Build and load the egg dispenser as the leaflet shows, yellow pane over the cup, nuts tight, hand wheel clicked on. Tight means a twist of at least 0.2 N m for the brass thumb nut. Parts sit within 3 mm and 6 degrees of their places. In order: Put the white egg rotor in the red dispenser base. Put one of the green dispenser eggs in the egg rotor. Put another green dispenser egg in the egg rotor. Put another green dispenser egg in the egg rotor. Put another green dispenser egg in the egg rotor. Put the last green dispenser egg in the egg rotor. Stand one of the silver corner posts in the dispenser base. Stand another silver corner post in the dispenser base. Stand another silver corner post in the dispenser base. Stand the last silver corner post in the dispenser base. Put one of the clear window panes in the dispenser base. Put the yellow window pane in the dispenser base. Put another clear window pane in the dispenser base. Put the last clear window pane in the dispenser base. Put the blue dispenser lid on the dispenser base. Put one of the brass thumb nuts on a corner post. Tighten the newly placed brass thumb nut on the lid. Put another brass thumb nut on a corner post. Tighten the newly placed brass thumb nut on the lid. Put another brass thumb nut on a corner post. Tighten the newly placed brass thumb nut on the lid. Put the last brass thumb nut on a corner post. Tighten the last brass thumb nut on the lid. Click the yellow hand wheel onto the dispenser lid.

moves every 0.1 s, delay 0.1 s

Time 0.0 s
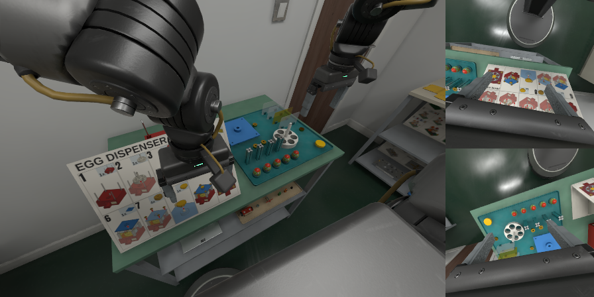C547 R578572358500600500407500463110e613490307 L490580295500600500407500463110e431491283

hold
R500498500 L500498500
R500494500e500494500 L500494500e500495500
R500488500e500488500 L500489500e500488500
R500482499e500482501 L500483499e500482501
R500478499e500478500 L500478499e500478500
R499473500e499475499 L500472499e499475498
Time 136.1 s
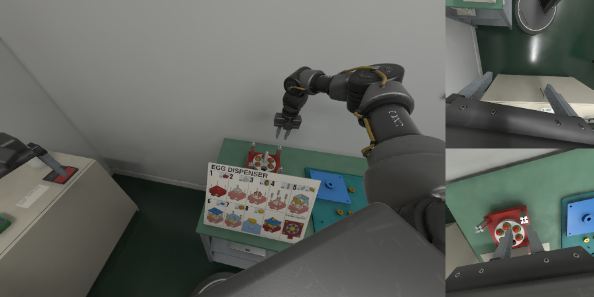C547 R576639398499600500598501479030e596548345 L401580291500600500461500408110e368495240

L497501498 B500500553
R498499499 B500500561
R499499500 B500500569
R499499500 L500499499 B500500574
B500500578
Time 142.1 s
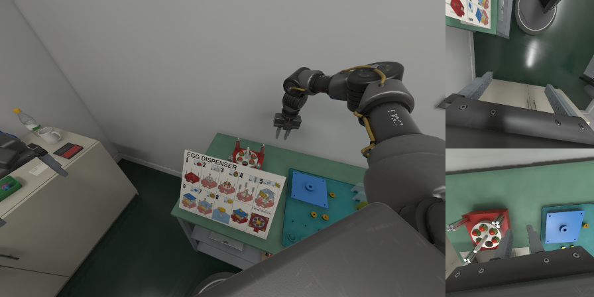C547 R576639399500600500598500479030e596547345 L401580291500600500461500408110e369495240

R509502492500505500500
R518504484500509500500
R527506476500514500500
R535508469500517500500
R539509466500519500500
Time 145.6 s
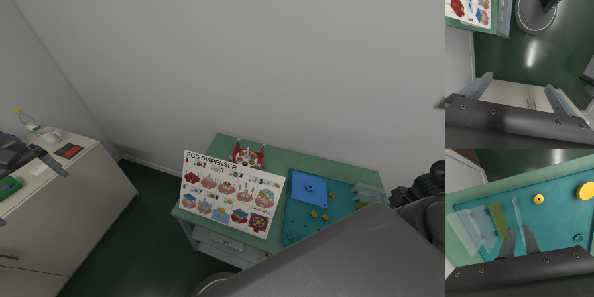C547 R671668313500600500465500406020e654559268 L401580291500600500461500408110e369495240

R500506500
R500512500
R499513500
R499511500
R499510500
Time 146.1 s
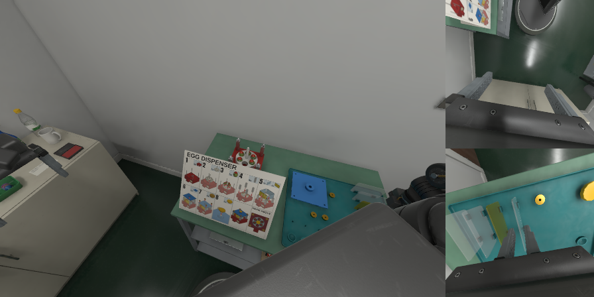C547 R671672313500600500465500406020e653560270 L401580291500600500461500408110e369495240

R500510500
R503508501e498499510
R505506502500500499500e497488522
R501508501500500500500e495482534
R496513498499500501500e492487534
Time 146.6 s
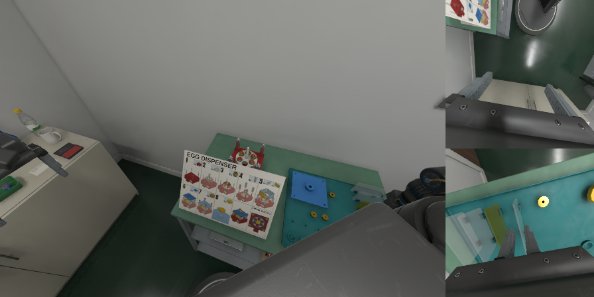C547 R672676314501600500465500406020e653559276 L401580291500600500461500408110e368495240

R495515498
R498509499
R500503499
hold
R500500500500500500480
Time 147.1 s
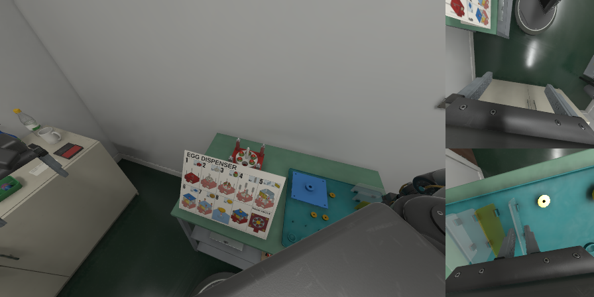C547 R671680313500600499465499406020e650557286 L401580291500600500461500408110e369495240

hold
hold
hold
hold
hold
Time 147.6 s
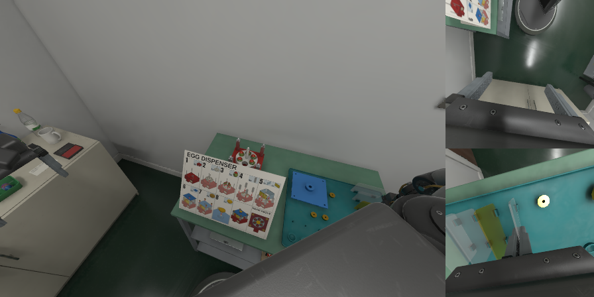C547 R671681313500600499465499406003e650557287 L401580291500600500461500408110e369495240

R500493500
R500485500e506492485
R500471500501500500500e508483476
R500458500e508477470 Le500499501
R498447500e507474465
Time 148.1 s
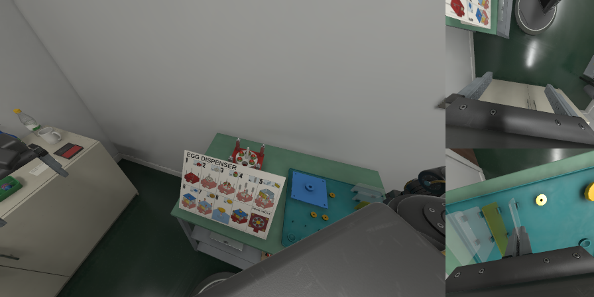C547 R671673313500600500465500406002e651554281 L401581291500600500461500408110e368496240

R494444503500499500500e505477469
R483454509499494500500e502483482
R471469517499488501500e500490496
R459484525499484501500e499499508
R452491530500482500500
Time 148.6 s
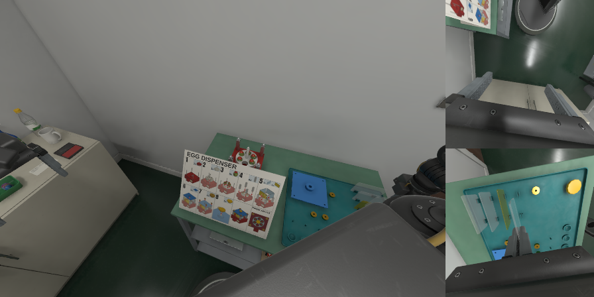C547 R665652317500600500472500404002e654544271 L401580291500600500461500408110e369495241

R448495532500481500500
R447495531500480500500
R448494530500480501500
R448494530500481500500
R447495531500481500500
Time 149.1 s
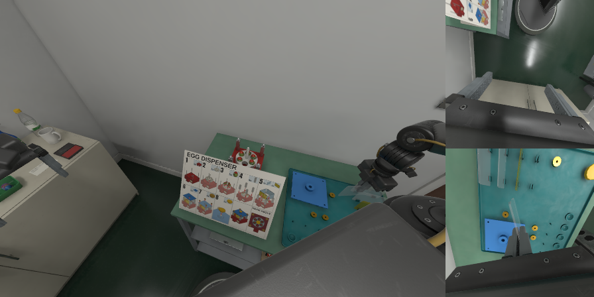C547 R638649333500600500507500400002e652547281 L401580291500600500461500408110e369495240

R447495532500481500500
R448494531500480500500
R448494531499480500500
R448493531500480500500
R448493531500481500500
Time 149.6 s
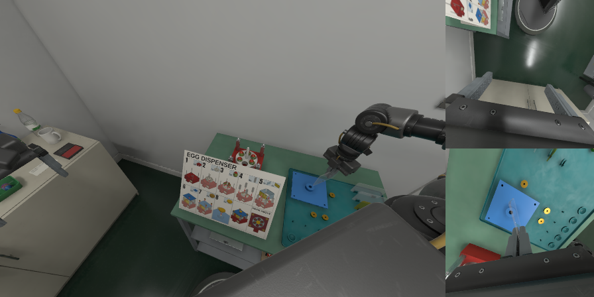C547 R613646348500600499540499408002e645554300 L401580291500600500461500408110e369495240

R449491530500481500500e471507543
R448490531500481500500e467501544
R449488531500481500500e464496543
R449487530500481500500e461489542
R448486530500481500500e458482540
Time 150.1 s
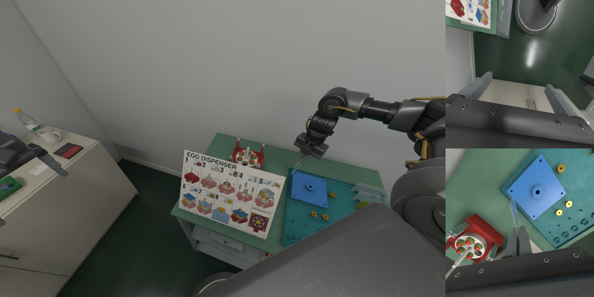C547 R588641363500600499567499426002e630557321 L401580291500600500461500408110e369495240

R449486530500481500500e455476538
R449487530500481500500e451474535
R450486530500480500500e450472531
R454489527501480500500e453479525
R461495523501481500500e459488519
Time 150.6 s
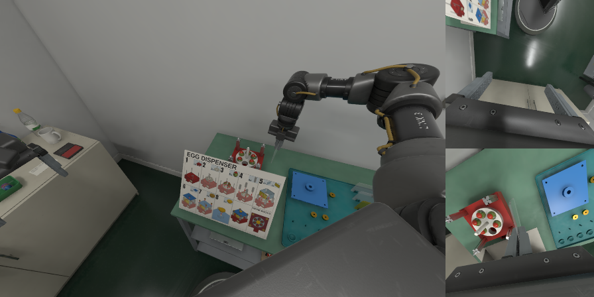C547 R563635378501600499588499452002e607546339 L401580291500600500461500408110e369495240

R469511518500487500500
R478525513500494500500
R489529507
R496522503
R500511500
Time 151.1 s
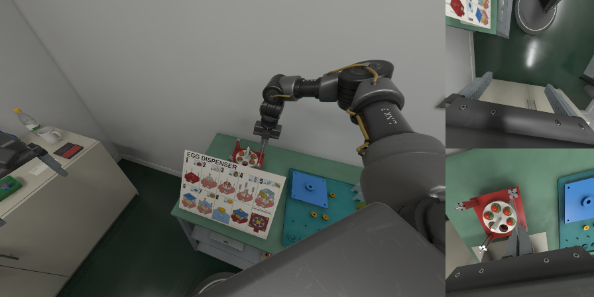C547 R552642385501600499594499465002e591547347 L401580291500600500461500408110e369495240

hold
hold
hold
R500500500
hold
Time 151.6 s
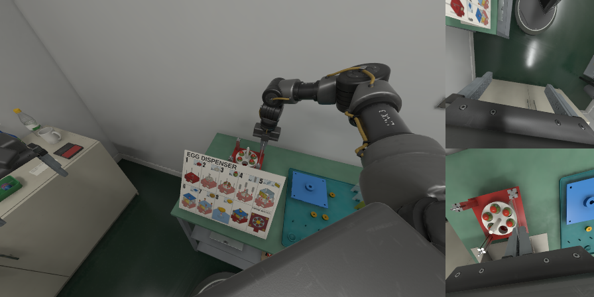C547 R552644385501600500594499465002e591549347 L401580291500600500461500408110e369495240

hold
hold
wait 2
R500502500
R500505500500500501500
R500507500
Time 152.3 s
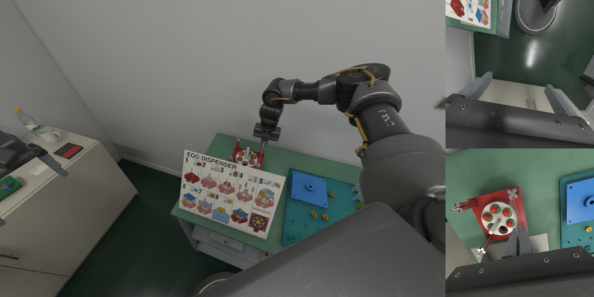C547 R552644385501600500594499465002e591549347 L401580291500600500461500408110e369495240

R500506500
hold
hold
hold
R500505500
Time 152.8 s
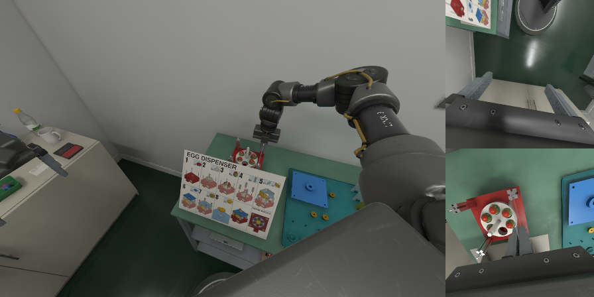C547 R552647385500600500594500465002e591550347 L401580291500600500461500408110e369495240

R500513500
R501525500
R501533500
R500535499
R500529500
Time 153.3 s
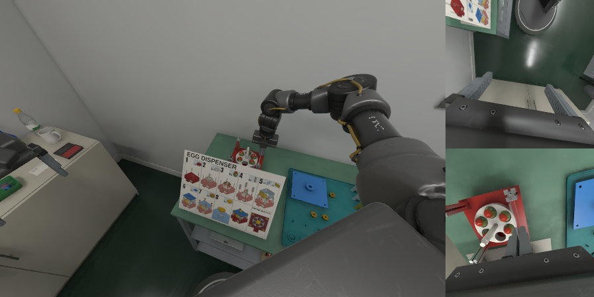C547 R552657385500600499594500465002e589555348 L401580291500600500461500408110e369495240

R500520500
R500513499
R500506499
hold
hold
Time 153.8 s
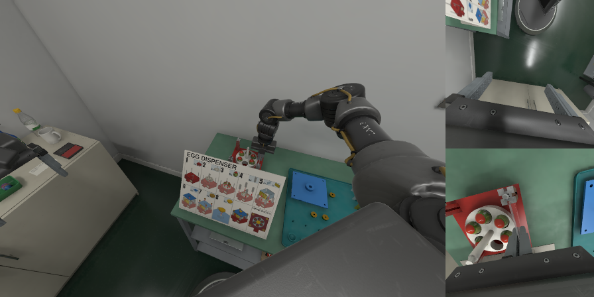C547 R552665385500600500594500465002e587562348 L401580291500600500461500408110e369495240

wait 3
R501501500
hold
hold
R500501500499500500512
hold
hold
R500501500500500500500
hold
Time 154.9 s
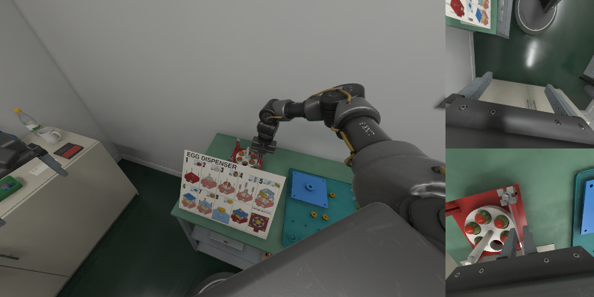C547 R552665385500600499594500465014e586562348 L401580291500600500461500408110e369495240

hold
R500499500
hold
hold
R500499500
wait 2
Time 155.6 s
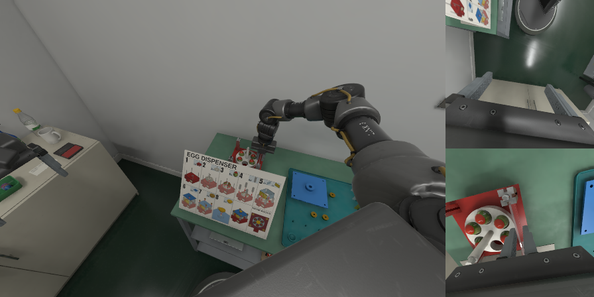C547 R552665386500600500594500465014e586562348 L401580291500600500461500408110e369495240

hold
R500493500
R501485500
R505471498
R511463494500501500500e519475497
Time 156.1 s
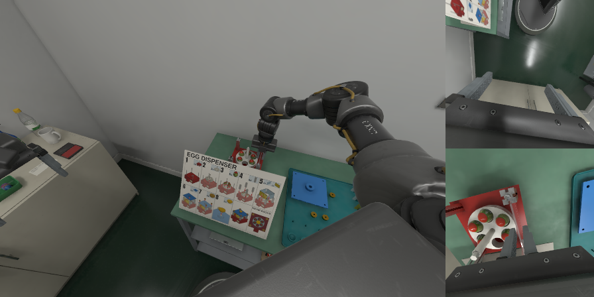C547 R552661385500600500594500465014e587560348 L401580291500600500461500408110e369495240

R520469489500506500500e527478492
R530484485500512500506
R543497479499518500500
R551503476499520500500
R556506474500520500500
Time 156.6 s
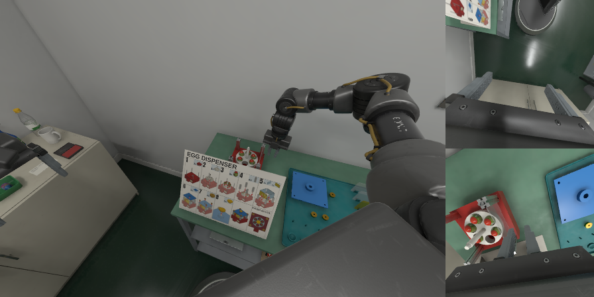C547 R566651379500600500586500449020e602552343 L401580291500600500461500408110e369495240

R555506473500520500500
R555505473500520500500
R555505472499520500500
R555505473500520500500
R556505473500521500500
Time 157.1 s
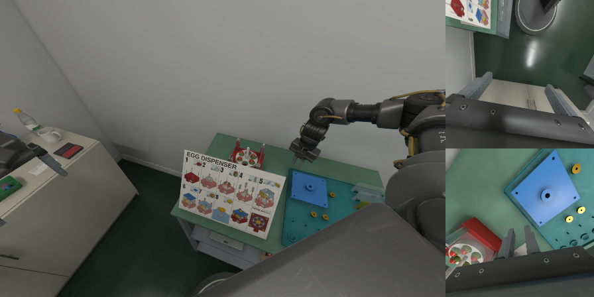C547 R593654365500600500564500423020e625554327 L401580291500600500461500408110e369495240

R556505473500520500500
R556505473500520500500
R555505473500520499500
R555505473500520499500
R554505474500520500500
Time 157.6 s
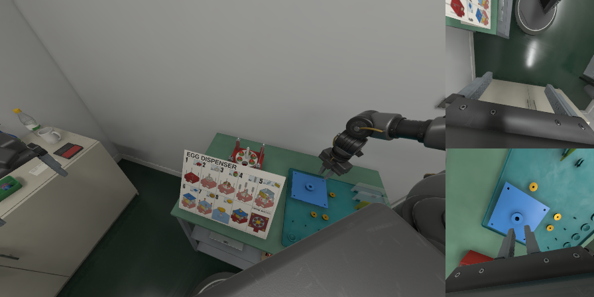C547 R620656352500600500534500406020e641555306 L401580291500600500461500408110e369495240

R555505473499520500500
R556505473500520500500
R556505474500520500500
R556505473500520500500e510502472
R554505473500520500500
